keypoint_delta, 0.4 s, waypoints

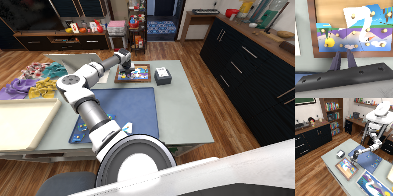R -158 541 648, -7 95 29, 97 0 23, 19. Base. Camera 610, 0 80 60, 100 0 0

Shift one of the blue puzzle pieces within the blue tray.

R460496371504509470515508467 B500500500
